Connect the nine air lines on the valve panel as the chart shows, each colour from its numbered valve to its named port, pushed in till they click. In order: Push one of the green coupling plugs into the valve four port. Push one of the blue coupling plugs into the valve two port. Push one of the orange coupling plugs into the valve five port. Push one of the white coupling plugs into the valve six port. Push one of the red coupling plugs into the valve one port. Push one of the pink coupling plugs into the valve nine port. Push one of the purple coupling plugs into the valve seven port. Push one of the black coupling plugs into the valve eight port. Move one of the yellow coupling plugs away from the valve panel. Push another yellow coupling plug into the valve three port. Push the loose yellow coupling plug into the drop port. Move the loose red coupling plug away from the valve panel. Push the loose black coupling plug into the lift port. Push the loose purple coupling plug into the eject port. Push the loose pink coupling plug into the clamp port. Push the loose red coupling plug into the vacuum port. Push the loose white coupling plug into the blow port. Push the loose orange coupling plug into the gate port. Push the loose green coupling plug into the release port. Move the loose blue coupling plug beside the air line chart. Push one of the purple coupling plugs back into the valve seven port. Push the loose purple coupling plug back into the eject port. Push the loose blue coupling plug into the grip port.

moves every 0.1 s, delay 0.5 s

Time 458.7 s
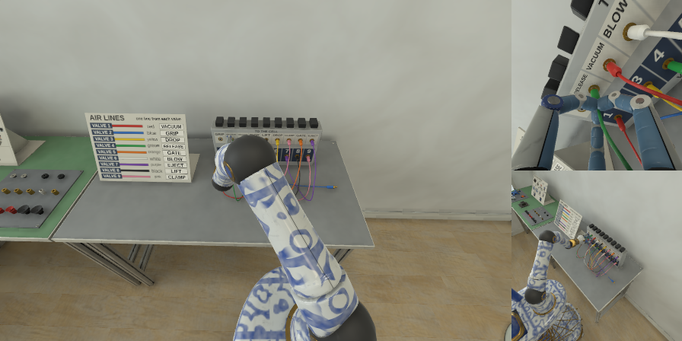C548 R475646424501521598499598479000t500495631i506504631m494505631e498568320 E500548

R502500510t500520482i472483470m527483471
R502500506t500513488i480487480m520487480
R501500502t500497497i497497495m503497495
R500500500t500485502i511505501m489505501
R500500499t500484503i513508502m487507502
R500499497t500486503i514509504m486508504
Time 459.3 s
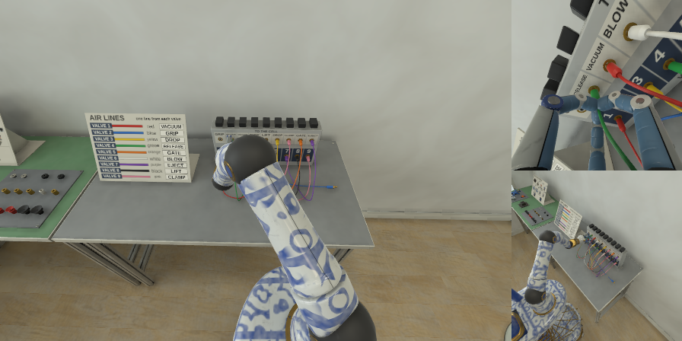C548 R475645424501521598499598479000t500495631i506504631m494505631e499568320 E500548

R499498494t500496501i507504502m493504503
R499490489i501501501m498501501
R501480483m501499500
R506474472498500498500
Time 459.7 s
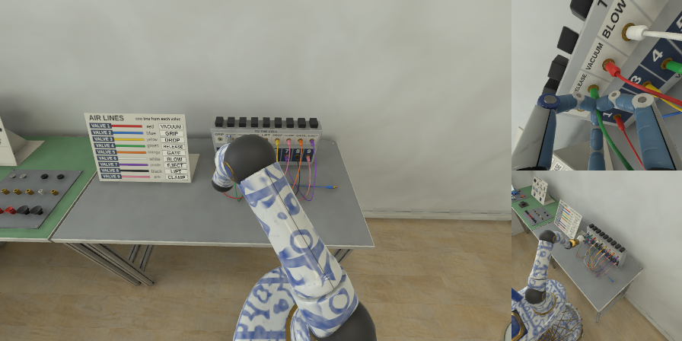C548 R475645422501521598499598479003t500490630i508504629m492505629e499567319 E500548

R513473464496500495500
R529483468491502489500
R545494477486503483500
R554504486482503480500
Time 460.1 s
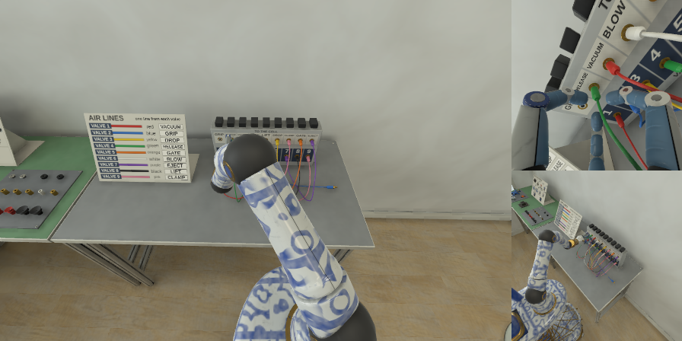C548 R475644419501520598499598480029t500478633i520511633m480512633e499565317 E500548

R557507491480503479500
R558507493478503478500e512487486
R558505494477503479500
R557503494475502481500
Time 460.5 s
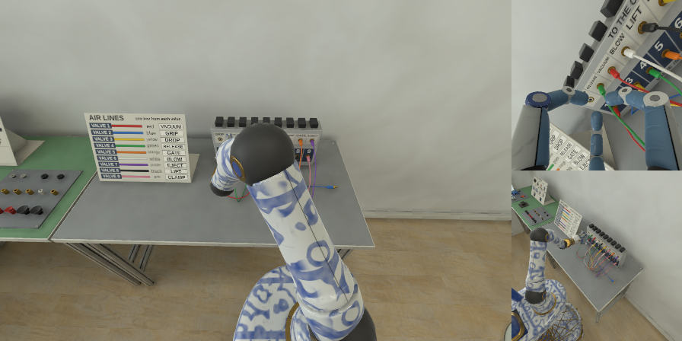C548 R481635407503526596506596474027t500478633i519511633m481511633e505552307 E500548

R557503495474501482500
R557502495473500483500
R557503494473499484500
R556506494472498486500
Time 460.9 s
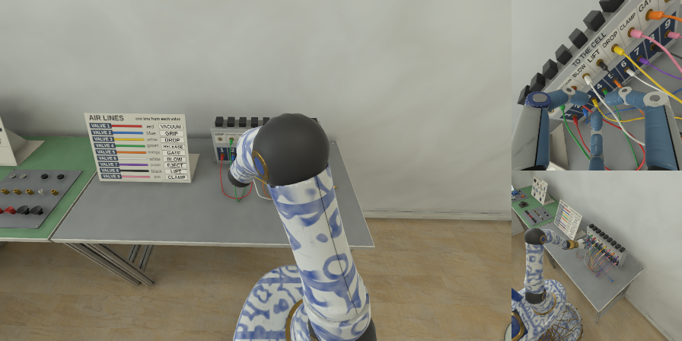C548 R504637402518548586531580449027t500478633i519511633m481511633e512545300 E500548

R555510494472498488500
R554516494473497490500
R553521494475496491500
R551527495477495493500
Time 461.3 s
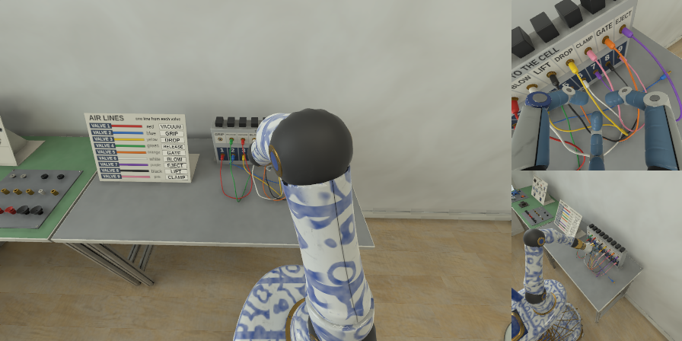C548 R529639399534568564548546425027t500478633i519511633m481511633e519542299 E500548

R545533496480496494500
R535539496485497495500
R523542497490498497500
R511538498495499499500
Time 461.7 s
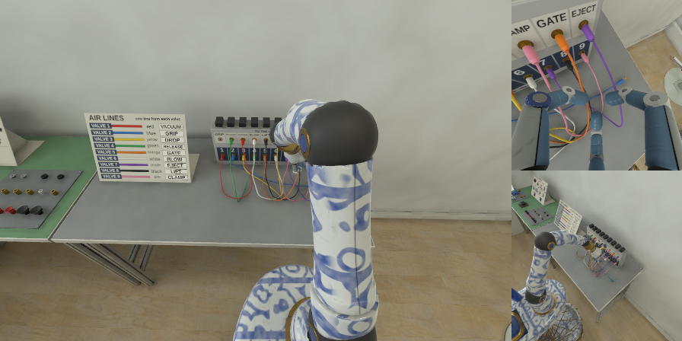C548 R552644395546581536555506417027t500478633i519511633m481511633e529545308 E500548

R504530499
R499515500
R499505500
hold
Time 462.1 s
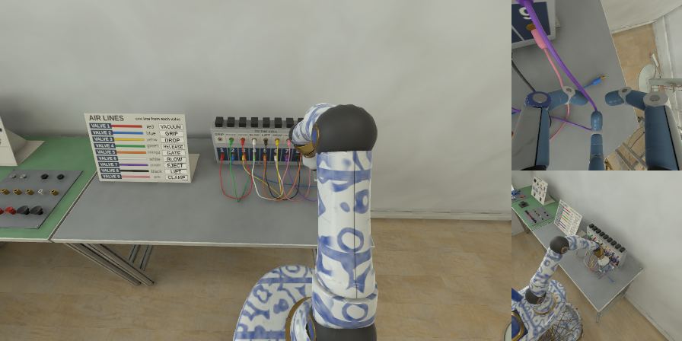C548 R571657393552584515559477422027t500478633i519511633m481511632e536554320 E500548

hold
R508504501
R516510503500501499500
R521514504
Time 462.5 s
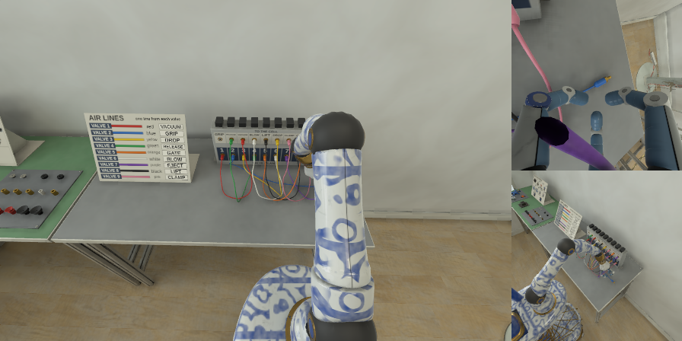C548 R574670392553584511559473424027t500478633i519511633m481511632e537561327 E500548

R521515503500502500500
R519517502
R516519503e502515510
R510518502e498514509
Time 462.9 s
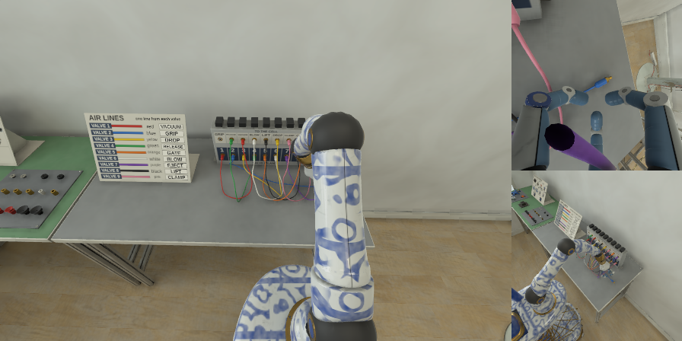C548 R575671393553584512559473424027t500478633i519511633m481511632e538561327 E500548

R504515500e498510507
R501509499e500506504
Rm499501501e500502502
R500500500t500499500
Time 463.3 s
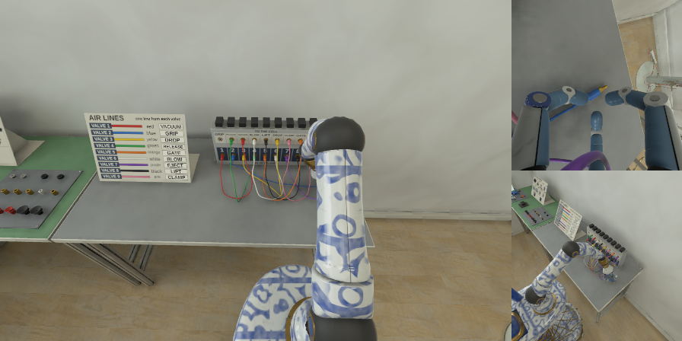C548 R583677394553584510557473423027t500478633i519511633m481511632e541567331 E500548

R500500500500500499500m499501500
hold
hold
R501501500t500503500i497498500m502498500
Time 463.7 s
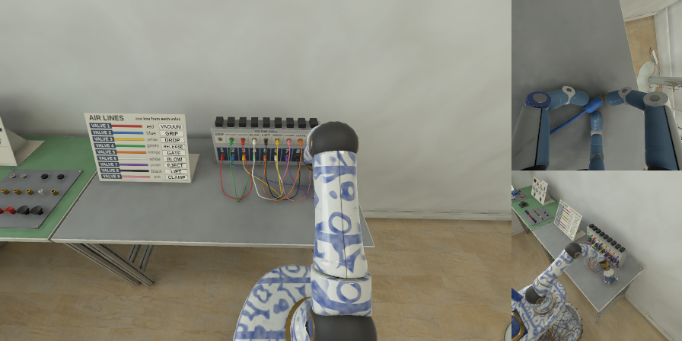C548 R586683394553584510557473423027t500479633i519511633m481511632e541571334 E500548

Rt500505500i495497500m508495500
Rt500505500m509495500
R500502499t500504500i495497500m505497500
Rt500504500i495497500m504498500
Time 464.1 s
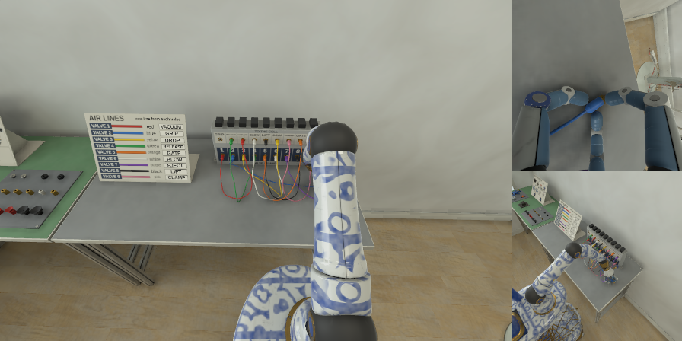C548 R586683394554584510557472423028t500478633i519511633m481511633e541571334 E500548

Rt500501499i498498498m503498498
Rt500503498i495496496m506496496
Rt500503498i495496497m507496496
Ri495497498m507496496
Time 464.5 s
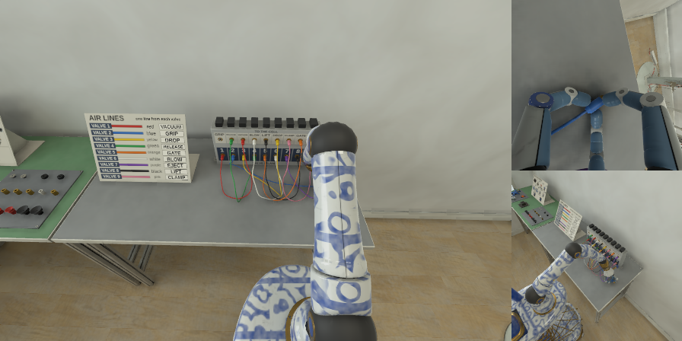C548 R586684394554584510557472423018t500482633i515509633m486508633e541571334 E500548

Rt500504498i495498498m507495495
R499499500i495498498m508495495
R494489499t500505497i495497498m509494494
R488478496t500506497i495497498m510494493
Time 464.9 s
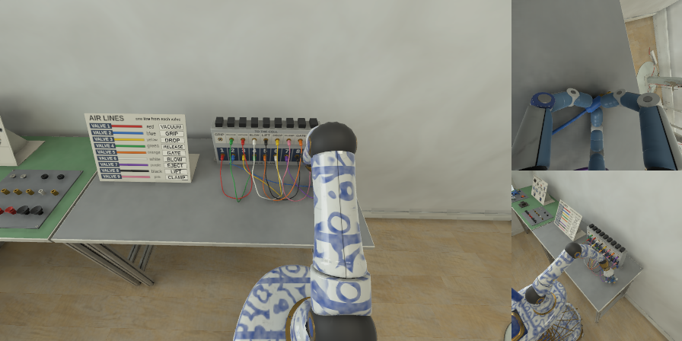C548 R586684394554584510557472423013t500484632i512507632m488507633e540571334 E500548

R483472482t500507496i495497497m510493492
R481474468i495497497m511493491
R482481456t500508495i494497497m512492491
R483489450t500509495m512491490
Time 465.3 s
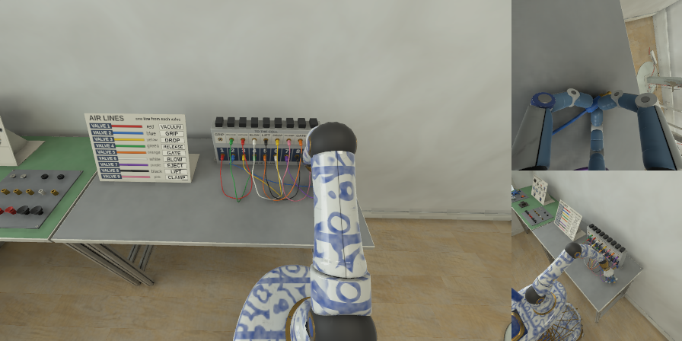C548 R586684394554584510557472423010t500485632i509505630m488507634e540571334 E500548

R480495450t500509494i494497498m513491489
R476498449t500509495i496498500m511492490
R470499451t500508496i498500502m509493492
R464499460t500507496i501501503m506494493
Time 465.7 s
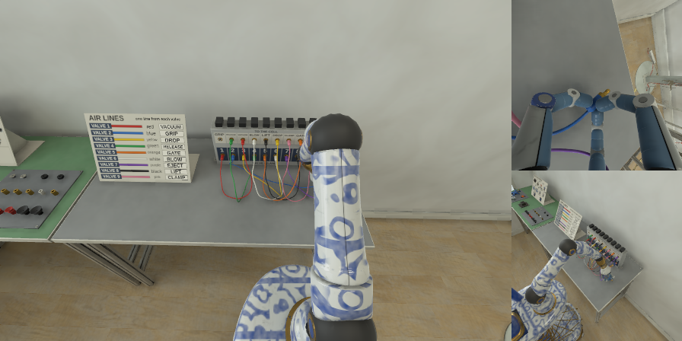C548 R579674387554584511557473423008t500485633i506503628m490507634e537561327 E500548

R460500464t500506497i503502505m505494495e479490480
R459500464t500505497i503503505m504494495e479492481
R456499467i504503505m504495496
R454498472t500504498i504503505m503495496
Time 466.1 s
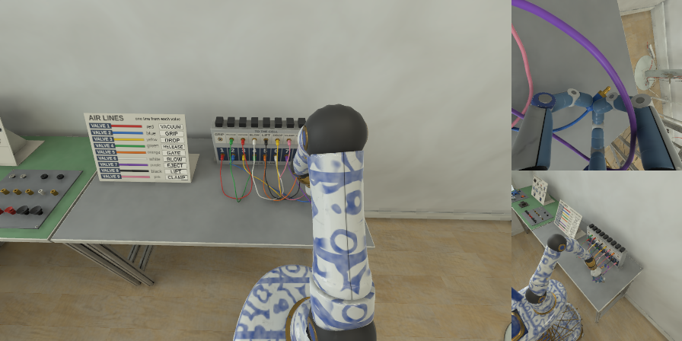C548 R571671367554584510557472422004t500485633i503501626m492507635e531551316 E500548

R450496480
R447495488m503495496
R446495493i503502504
R446495495
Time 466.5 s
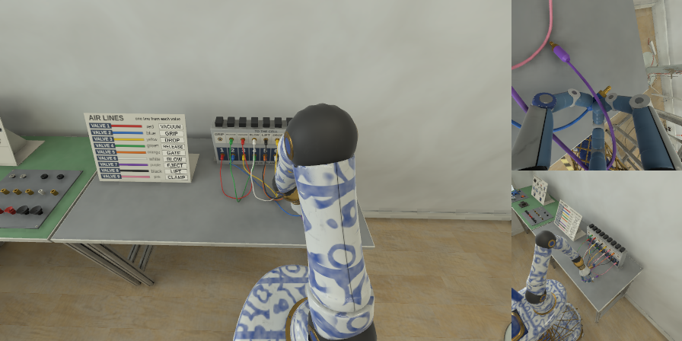C548 R555670351554584510557473422004t500485634i503501626m492508635e522546307 E500548

R445494496m503495496
R445494496
R447493497500497500500
R447492500501493500500t500503498
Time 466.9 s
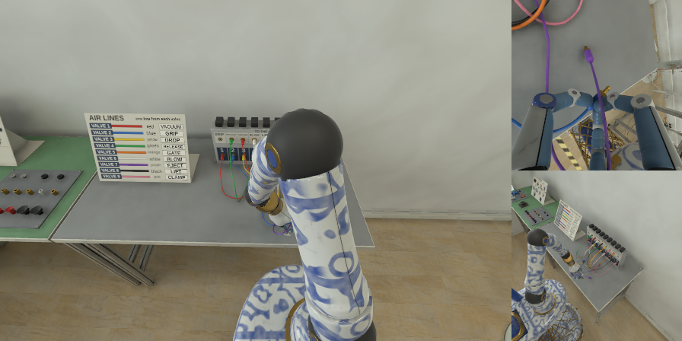C548 R534669343554583510557473422006t500485634i505503629m491508635e516545302 E500548

R448490503501488501500e482505492
R449488505502484501500
R449486507503481501500m503495497
R449486509503479501500
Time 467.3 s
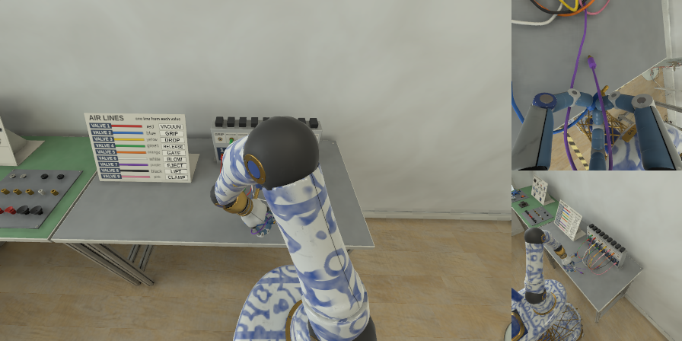C548 R511666341554584510557473423007t500485634i506504631m491508635e508547301 E500548

R449485510503477500500
R450485509503477500500
R451485509503477501500
R453485512504477501500
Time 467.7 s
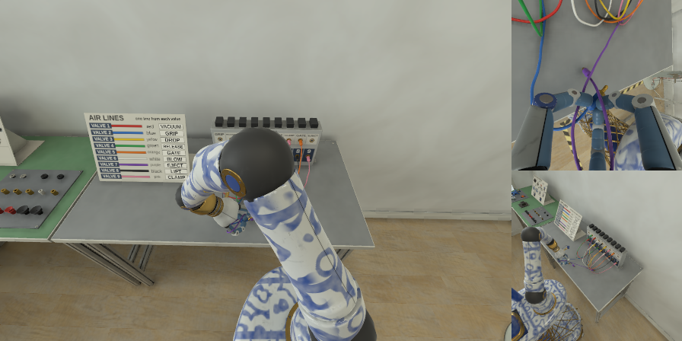C548 R489662342552583520569474432008t500485634i507504631m491508635e501549298 E500548

R462482521504475500500
R473480531505475499500
R492478540506477498500
R508479545506480498500
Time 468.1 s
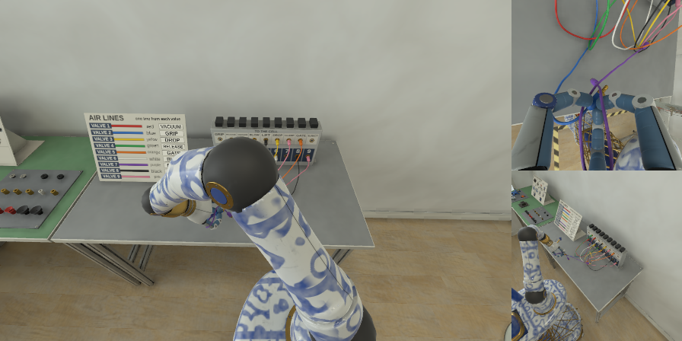C548 R468656346543582538586476456008t500485634i507504631m491508635e496551296 E500548

R517482548506482497500
R520486549507482496500
R521491550507482496500e514495505
R521495550507483496500
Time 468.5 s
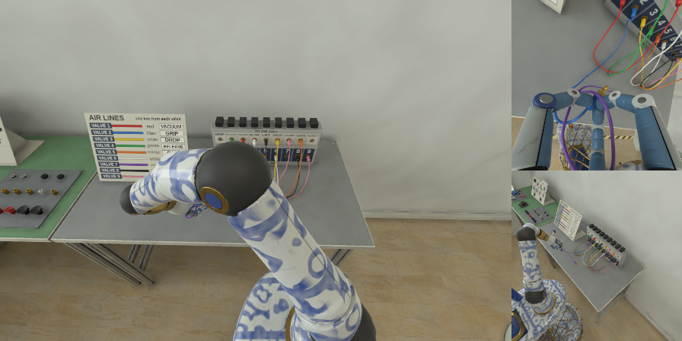C548 R451649355527580554596477486008t500485634i507504631m491508635e495552295 E500548

R519500551507485496500
R517506552506488496500
R513512552505492497500
R509515549503495499500
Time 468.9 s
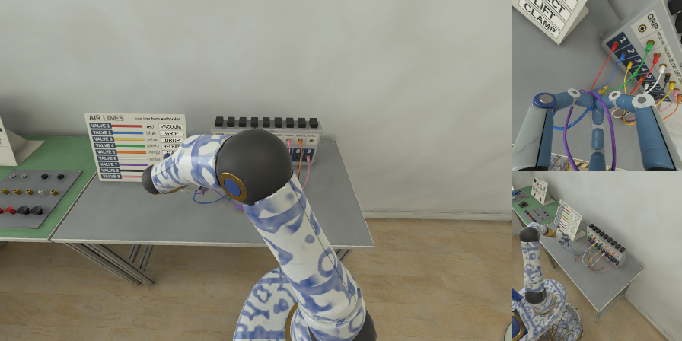C548 R455641375515573566595472510008t500485634i507504632m491508635e502548298 E500548

R505512540
R504506531501499500500
R503502517
hold
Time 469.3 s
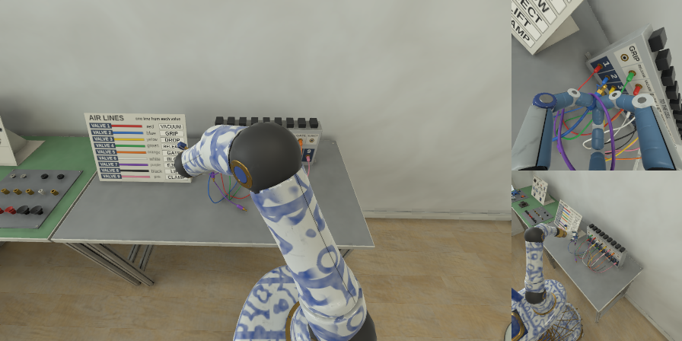C548 R462641396504567575589464527008t500485634i507504632m491508635e504550303 E500548

hold
hold
hold
hold
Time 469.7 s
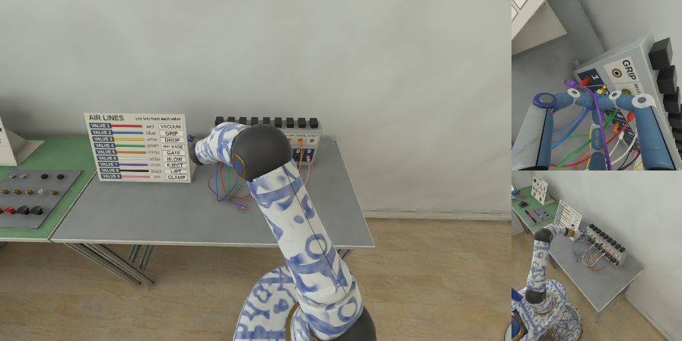C548 R464645413502565576587462530008t500485634i507504632m491508635e503558313 E500548

hold
hold
hold
hold
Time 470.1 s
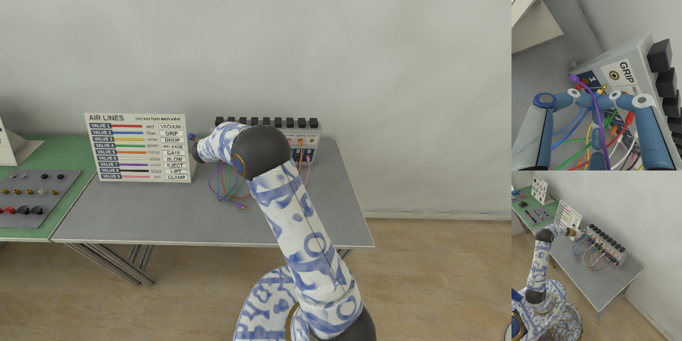C548 R464645415502564577587462530008t500485634i507504632m491508635e503559314 E500548

hold
hold
hold
hold
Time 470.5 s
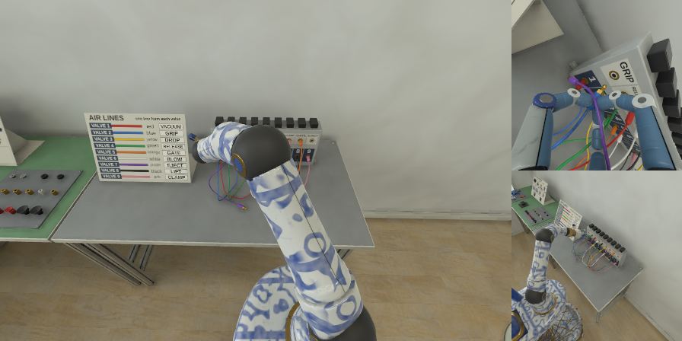C548 R464645415502564577587462530008t500485634i507504632m491508635e503559314 E500548

hold
hold
hold
hold
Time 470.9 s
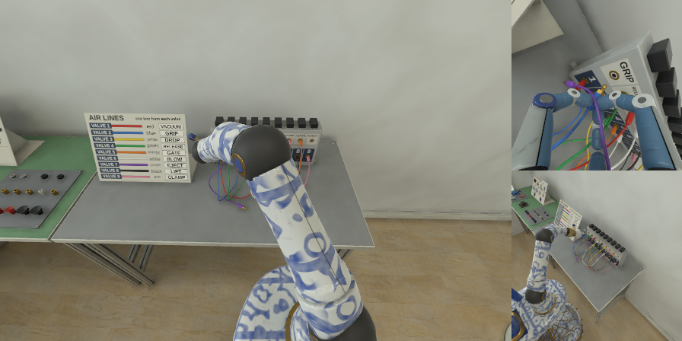C548 R464645415502564577587462530008t500485634i507504632m491508635e503559314 E500548

hold
hold
hold
hold
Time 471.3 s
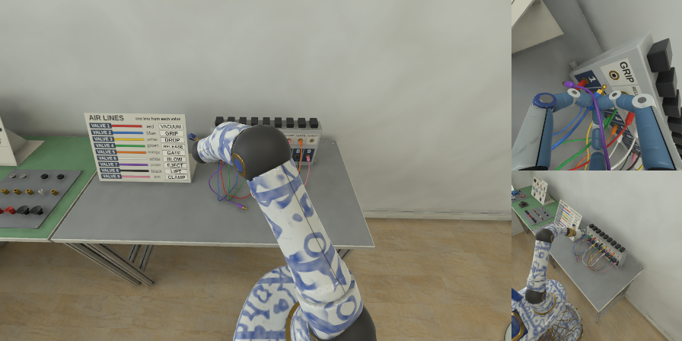C548 R464645415502564577587462530008t500485634i507504632m491508635e503559314 E500548

hold
hold
R500499490
R499499478
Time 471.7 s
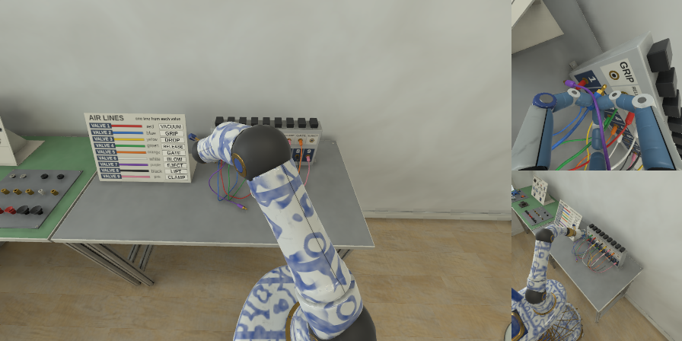C548 R464645415502564577587462530008t500485634i507504632m491508635e503559314 E500548

R497499469500499500500
R495501466499497499500
R490502467497494498500
R485501469495491498500
